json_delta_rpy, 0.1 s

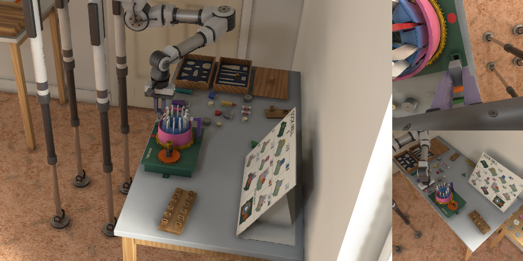R 400 -301 119, 0 -1 -100, -100 0 0, 15. Base. Camera 745 -1952 1272, -9 80 -59, 99 16 5

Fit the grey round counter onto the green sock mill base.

{"arm": {"grip": 0.00}}
